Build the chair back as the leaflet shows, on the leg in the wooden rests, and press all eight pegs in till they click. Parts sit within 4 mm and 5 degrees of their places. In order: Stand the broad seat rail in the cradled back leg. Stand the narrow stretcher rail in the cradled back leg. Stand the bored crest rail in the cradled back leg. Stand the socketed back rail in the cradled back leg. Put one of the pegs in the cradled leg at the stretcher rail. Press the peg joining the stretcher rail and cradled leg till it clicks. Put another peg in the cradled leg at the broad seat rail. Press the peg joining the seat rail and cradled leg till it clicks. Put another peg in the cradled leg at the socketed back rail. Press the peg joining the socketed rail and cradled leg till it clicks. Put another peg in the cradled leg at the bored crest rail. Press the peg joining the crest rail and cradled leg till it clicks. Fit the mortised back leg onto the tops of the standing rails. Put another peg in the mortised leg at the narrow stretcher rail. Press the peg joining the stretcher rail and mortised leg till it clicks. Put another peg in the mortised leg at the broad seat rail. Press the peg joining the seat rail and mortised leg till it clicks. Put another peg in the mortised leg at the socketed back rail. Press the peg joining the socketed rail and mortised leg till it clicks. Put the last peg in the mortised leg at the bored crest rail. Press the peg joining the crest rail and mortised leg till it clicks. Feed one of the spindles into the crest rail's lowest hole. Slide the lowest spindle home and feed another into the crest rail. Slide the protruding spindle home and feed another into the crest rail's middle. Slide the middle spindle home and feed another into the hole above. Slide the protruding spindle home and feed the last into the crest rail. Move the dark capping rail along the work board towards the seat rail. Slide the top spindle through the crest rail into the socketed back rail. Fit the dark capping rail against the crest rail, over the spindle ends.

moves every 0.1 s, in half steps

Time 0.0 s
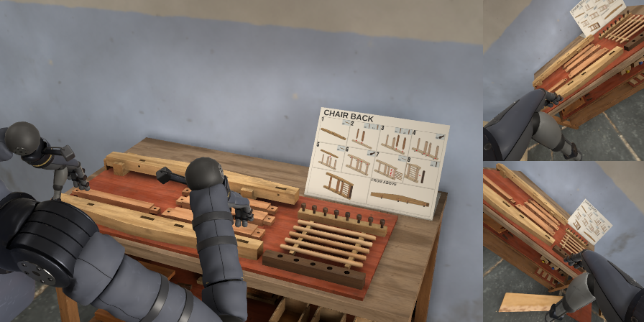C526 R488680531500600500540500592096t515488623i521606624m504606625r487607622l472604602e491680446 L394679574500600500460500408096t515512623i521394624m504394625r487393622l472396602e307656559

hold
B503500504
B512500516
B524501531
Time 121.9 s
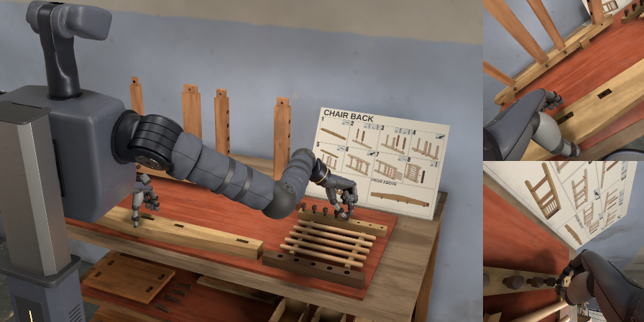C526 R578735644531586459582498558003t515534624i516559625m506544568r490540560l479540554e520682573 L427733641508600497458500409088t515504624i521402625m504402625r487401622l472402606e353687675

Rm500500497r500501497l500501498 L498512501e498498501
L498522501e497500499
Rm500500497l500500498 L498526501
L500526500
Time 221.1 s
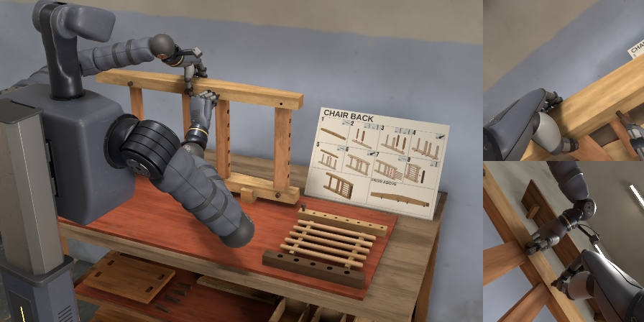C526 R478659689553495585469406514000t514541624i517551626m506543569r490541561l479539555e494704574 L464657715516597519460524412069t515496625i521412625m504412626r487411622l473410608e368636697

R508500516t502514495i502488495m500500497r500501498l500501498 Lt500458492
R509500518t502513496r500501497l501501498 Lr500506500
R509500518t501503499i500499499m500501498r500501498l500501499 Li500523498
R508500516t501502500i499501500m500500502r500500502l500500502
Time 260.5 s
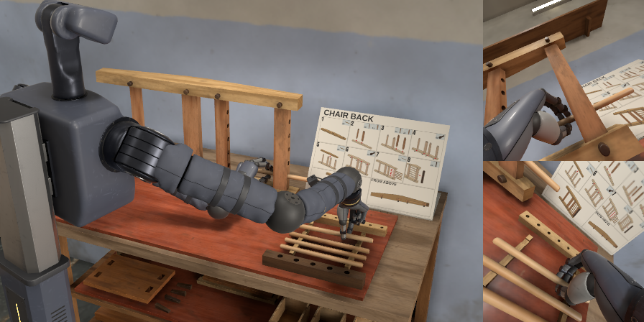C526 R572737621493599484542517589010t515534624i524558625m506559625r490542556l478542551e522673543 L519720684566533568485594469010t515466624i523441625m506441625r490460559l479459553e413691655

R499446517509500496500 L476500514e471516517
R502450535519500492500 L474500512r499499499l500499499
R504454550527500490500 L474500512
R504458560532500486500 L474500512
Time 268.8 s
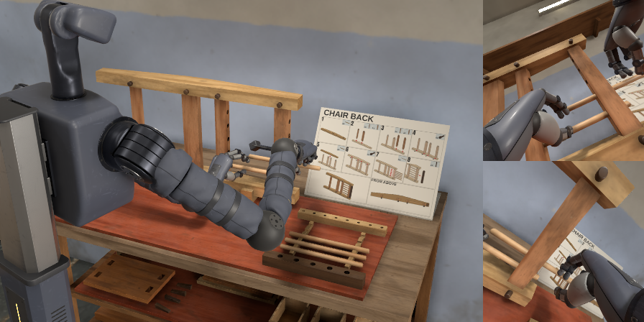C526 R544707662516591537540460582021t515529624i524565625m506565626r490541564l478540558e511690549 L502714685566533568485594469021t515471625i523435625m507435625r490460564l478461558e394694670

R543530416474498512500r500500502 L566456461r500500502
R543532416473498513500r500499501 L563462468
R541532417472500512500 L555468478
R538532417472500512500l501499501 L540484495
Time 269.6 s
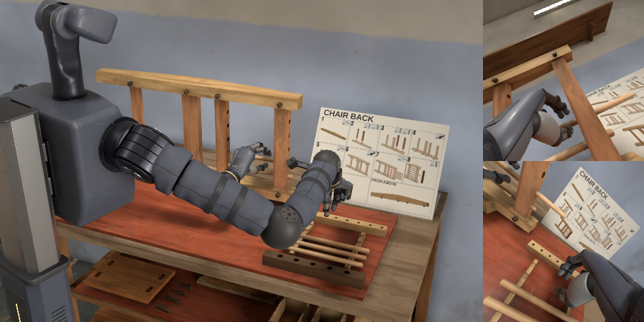C526 R562722624498600498543503590021t515529624i524565625m506565626r490540566l479539560e519676531 L517707680566533568485594469021t515471625i523435625m507435625r490460566l478461559e408690662

R539536421473498510500
R533550445481498508500
R523560470487500506500
R513554491492500503500
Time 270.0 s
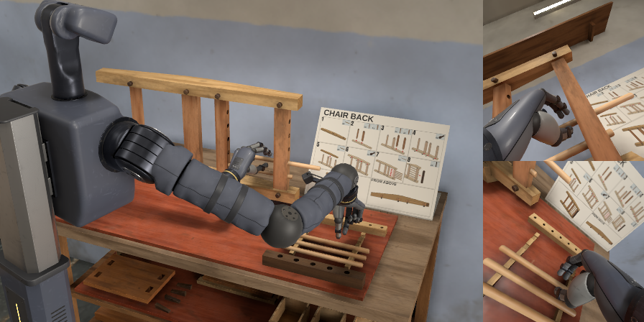C526 R568733613492598485541517589021t515529624i524565625m506565626r490540566l479539560e519676532 L517707680566533568485594469021t515471625i523435625m507435625r490460566l478461559e408690662

R507536503
R502516503 L498500501
R499506503
hold
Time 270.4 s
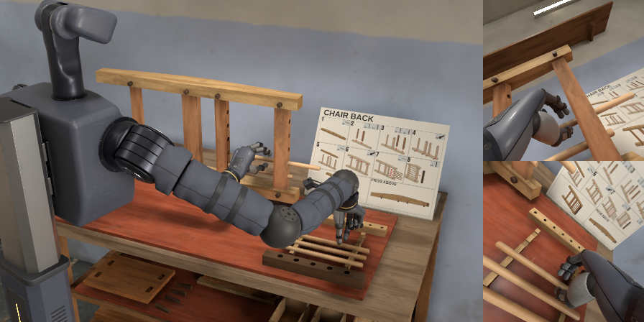C526 R568737613492598484541518589021t515529624i524565625m506565626r490540566l479539560e519677534 L517707680566533568485594469021t515471625i523435625m507435625r490460566l478461559e408690662

R500500500
hold
hold
R500510500 L503502505
R502520499 L508506509
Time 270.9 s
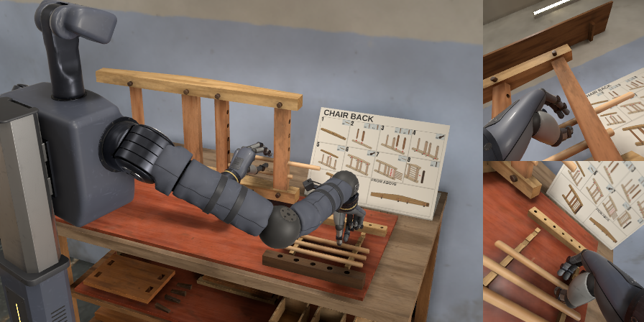C526 R569738613492598484541518589021t515529624i524565625m506565626r490540566l479539560e518678534 L518707681566533568485594469021t515471625i523435625m507435625r490460566l478461559e408690662

R500522500 L511508509
R500518500t500504500i500496500m500495500 L511506509
R499512498i500495500m500494500 L509504511
Rt500504500i500495500 L507502510
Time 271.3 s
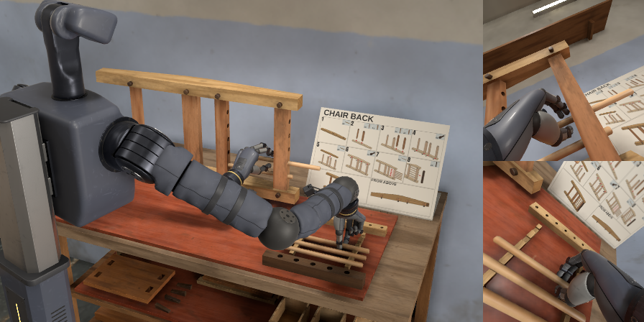C526 R569742613492598484541518589014t515532624i524561626m506560626r490540566l479539560e518679535 L520708683566533568485594469021t515471625i523435625m507435625r490460566l478461559e411690660

Rt500504500i500494500m500495500 L503502505
Rt500504500i500495500m500499499
Rt500501500i500499500m500498499 L500500500
Rt501505498i499498498m500497498l500500499 Lt500495500i500504500m500504500
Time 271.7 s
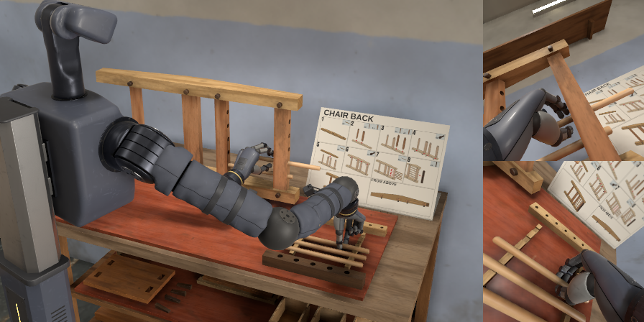C526 R569742613492598484541517589012t515533625i524559626m506559626r490540566l479539560e518679535 L521709684566533568485594469021t515471625i523435625m507435625r490460566l478461559e411689660

Rt501509497i498496498m500494498r500500497l500500497 Lt500494500i500505500m500505500
Rt501511497i499494498l501500497 Li500505500m500505500
Rt501510497r500500497 Lt500495500i500505500m500505500
Rt501511497m499494498r500500497l501501497 Lt500498499i500501499m500501499
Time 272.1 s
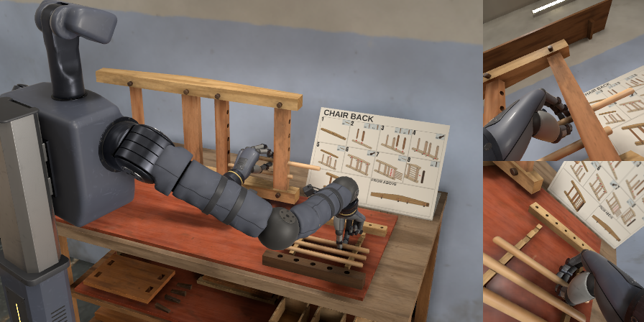C526 R569742613492598484541517589010t515534624i524559625m507559626r490540563l479539557e518679535 L521709684566533568485594469011t515467625i524440626m507440626r490460566l478461559e411689660

Lt500493498i500503499m499502499r500500499l501500499
Rr500500497 Lt501489496i499504498m499503498r500500497l501500497
Rm500494497r500500497l500500498 Lt501488496i499505498m499505498
Li499506498r500500497
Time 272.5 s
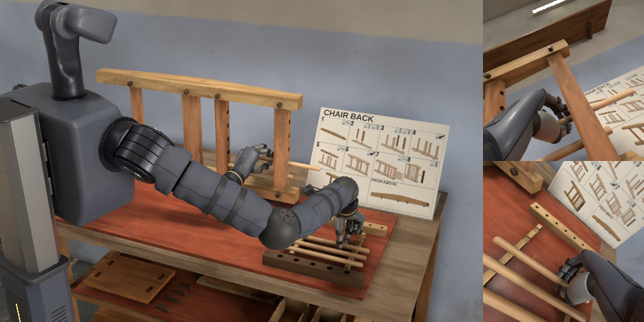C526 R569742613492598484541517589010t515534624i524559625m506558626r490540559l479540554e518679535 L521709684566533568485594469009t515464624i523440625m506440625r490460563l479461557e411689660

Rr500501497l500500498 Lm500506498r500500497l501499498
Ll501499498
Lt501490497r500500497l500499498
Rr499501499l500501499
R500496500 Lm500505498r500500497l500500498
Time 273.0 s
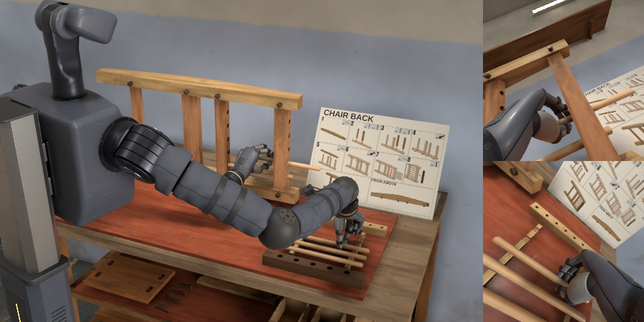C526 R569742613492598484541517589010t515534624i524559625m507558625r490541557l479540552e518679535 L521709684566533568485594469009t515465624i524440625m506441625r490460560l479460554e411689660

R500482500 L492500503
R499464503r500502499l500501499 L486500507r500499498l500499498
R499452506502502499500 L478500510
R501450512505500497500 L474498512
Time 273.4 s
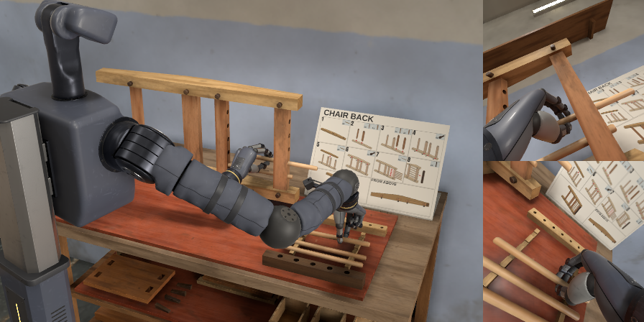C526 R569735614493599485542517589010t515534624i524558625m507558625r490542556l478541551e519677534 L518709685566533568485594469009t515465624i524440625m506441625r490459558l479459552e408690662

R504448528513500494500 L473500513r499499499l500499499
R508446548519500492500e506490506 L474500512
R509444561525500491500 L474500512
R509442568530500487500 L474498512r500499499
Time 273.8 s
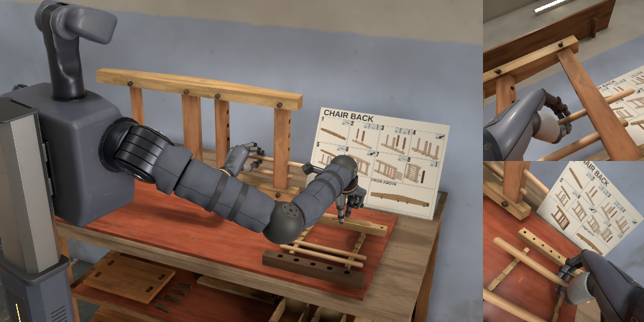C526 R571723624499600498542502591010t515534624i524558625m507558625r490543556l478542551e520675535 L512709688566533568485594469009t515465624i524440625m506441625r490458557l478458551e403691667

R509442571532500486500 L474498512
R510442570531500485500 L474500512e481496518
R509442571531500485500 L477500513
R509442571532500486500 L481500511
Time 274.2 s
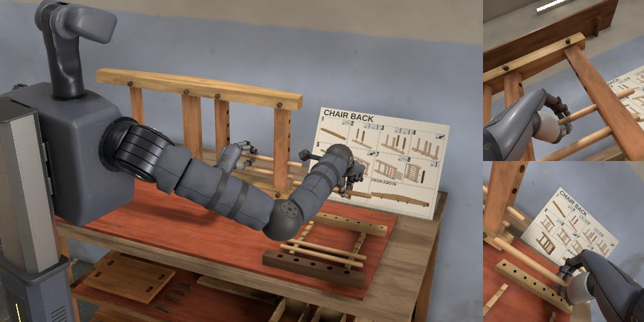C526 R573710640510597521541477588010t515534624i524558625m507558625r490543556l478542551e520677540 L507709690566533568485594469009t515465624i524440625m506441625r490458556l478458551e398691671

R510446570530500487500 L487500506
R510448565529500486500
R506456556524500489500
R500466543519500492500
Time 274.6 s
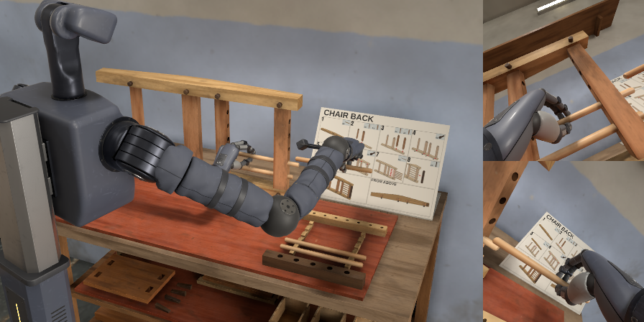C526 R576699655518589541538455581010t515534624i524558625m507558625r490543556l478542551e519679548 L505709691566533568485594469009t515465624i524440625m506441625r490458556l478458551e396691672

R490480528511500495500
R482492517505500497500
R487498509
R495500503
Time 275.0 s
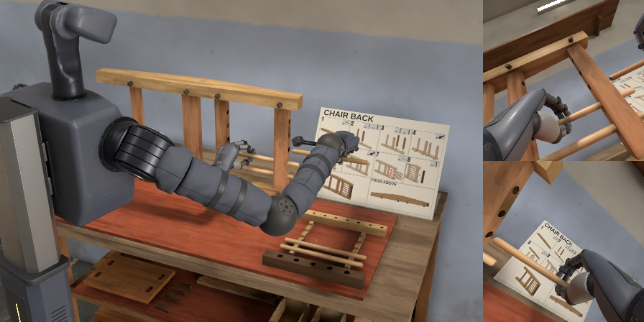C526 R573696660521587545536450579010t515534624i524558625m507558625r490543556l478542551e518680550 L505709691566533568485594469009t515465624i524440625m506441625r490458556l478458551e396691671

Rm499495498
R497500499
hold
hold
hold
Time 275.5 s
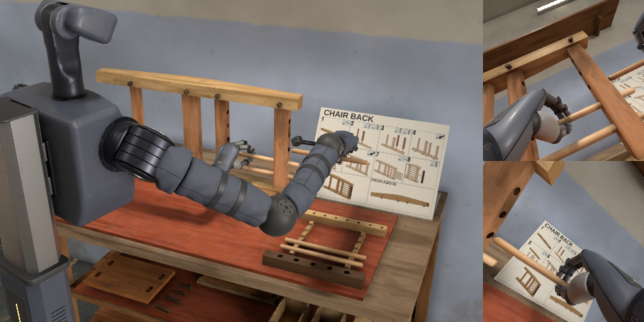C526 R573696660521587545536450579010t515534624i524558625m506558625r490543556l478542551e518680550 L505709691566533568485594469009t515465624i524440625m506441625r490458556l478458551e396691671

R494498502 L494502502
R488496503 L488502503
R489496502 L484500506
L484500506
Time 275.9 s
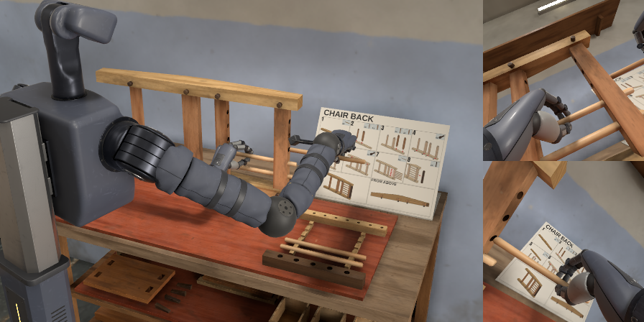C526 R571696661521587545536450579010t515534624i524558625m506558625r490543556l478542551e518681550 L503709692566533568485594469009t515465624i524440625m506441625r490458556l478458551e394691672

L486500507
L486500507
L491500504
hold
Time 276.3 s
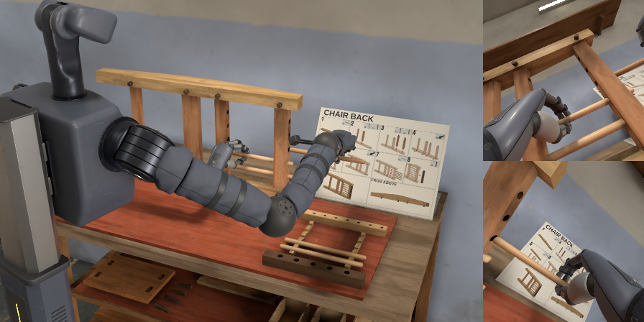C526 R571696661521587545536450579010t515534624i524558625m506558625r490543556l478542551e518681550 L500709693566533568485594469009t515465624i524440625m506441625r490458556l478458551e392691674

L498500501
hold
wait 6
R495500503m500496499
R491500504
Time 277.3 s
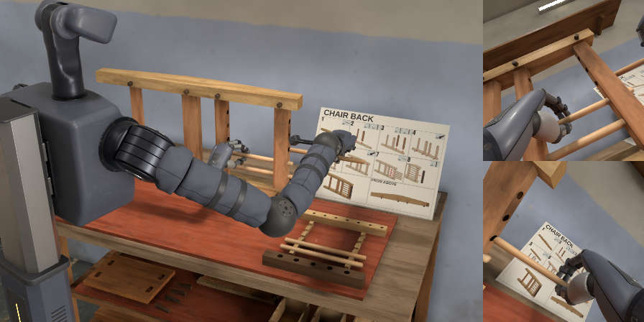C526 R571696661521587545536450579010t515534624i524558625m506558625r490543556l478542551e518681550 L500709693566533568485594469009t516465624i524440625m506441625r490458556l478458551e392691674

R489500505
R491500504
hold
hold
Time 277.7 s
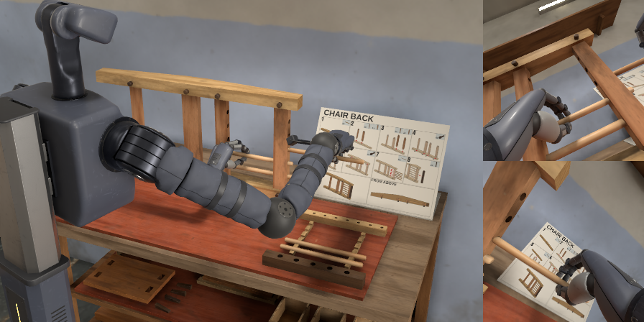C526 R570696661521587545536450579010t514534624i524558625m506559626r490543556l478542551e517681550 L500709693566533568485594469009t516465624i524440625m506441625r490458556l478458551e392691674

hold
R503498498
R511500495
R511500495
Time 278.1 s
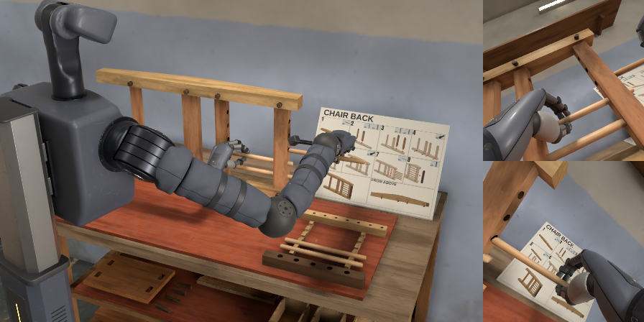C526 R571696660521587545536450579010t514534624i524558625m506559626r490543556l478542551e518681550 L500709693566533568485594469009t516465624i524440625m506441625r490458556l478458551e392691674

hold
hold
hold
R501498504
R501498509
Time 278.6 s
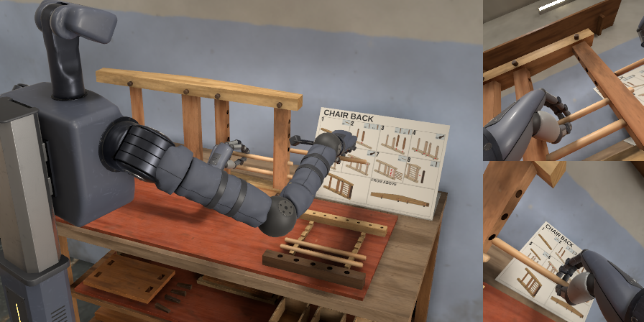C526 R572696661521587545536450579010t514534624i524558625m506559626r490543556l478542551e518681550 L500709693566533568485594469009t516465624i524440625m506441625r490458556l478458551e392691674

hold
hold
hold
R497498502 Lt500490497i499507498
R493498504
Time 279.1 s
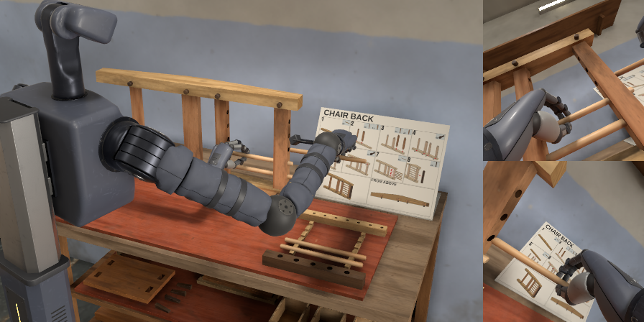C526 R572696662521587545536450579010t514534624i524558625m506559626r490543556l478542551e518680551 L500709693566533568485594469009t516465624i524440625m506441625r490458556l478458551e392691674

R492500506
R491500504
hold
hold
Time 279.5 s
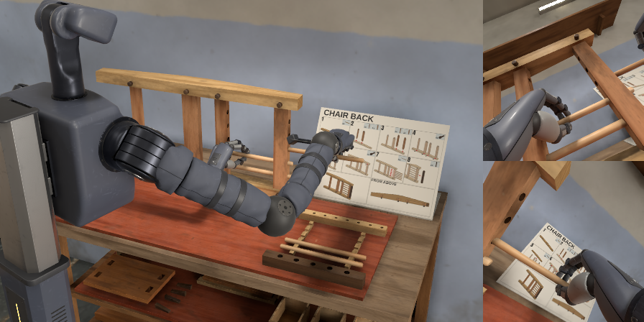C526 R570696662521587545536450579010t514534624i524558625m506559626r490543556l478542551e517681551 L500709693566533568485594469009t516465624i524441625m506441625r490458556l478458551e392691674

R498500501t503511497i498494498m500494498
hold
hold
hold
R493502500501502502500
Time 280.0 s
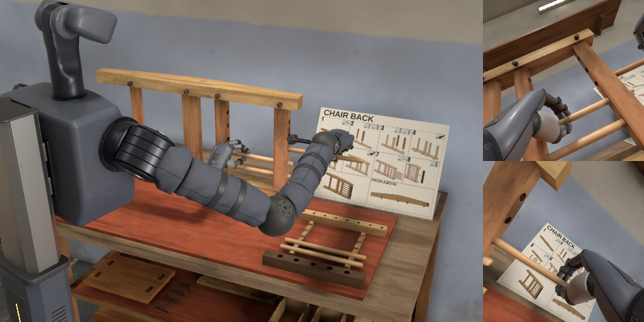C526 R570696662521587545536450579010t515534624i523558625m506558626r490543556l478542551e517681551 L500709693566533568485594469009t516465624i524441625m506441625r490458556l478458551e392691674

R485502503502504503500
R475502509
R467500515 L498500501
R462500515
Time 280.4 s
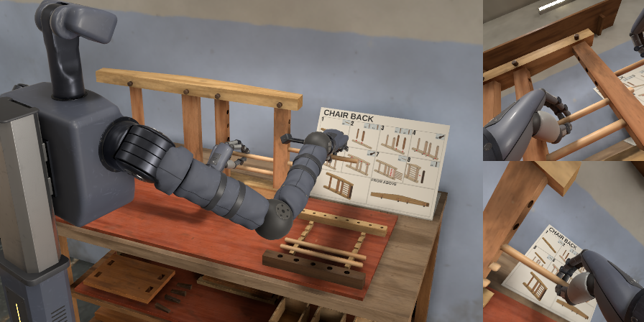C526 R565696664520586546538450578010t515534624i523558625m506558626r490543556l478542551e516684552 L500709693566533568485594469009t516465624i524441625m506441625r490458556l478458551e391691674

R461500517
R460498519
R456500520
R449500524
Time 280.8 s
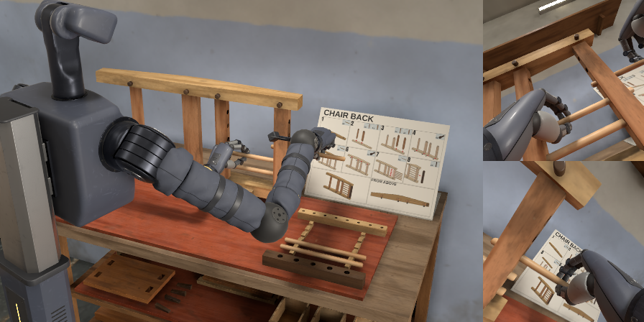C526 R556696668520586546538450578010t515534624i523558625m506558626r490543556l478542551e513687554 L500709693566533568485594469009t516465624i524441625m506441625r490458556l478458551e391691674

R444500525
R444498525
R448500523
R458500520
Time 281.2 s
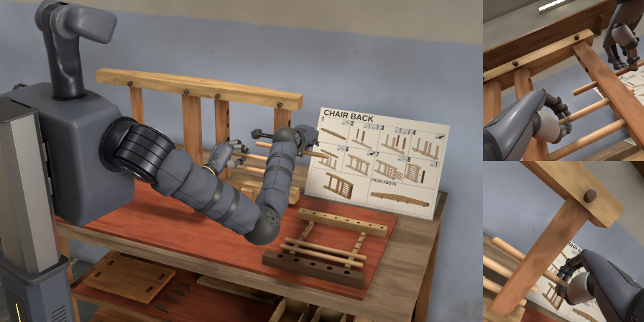C526 R544696674520587546538450578010t515534624i523558625m506558626r490543556l478542551e509692558 L500709693566533568485594469009t516465624i524441625m506441625r490458556l478458551e391691674

R469500515
R484500508
hold
hold
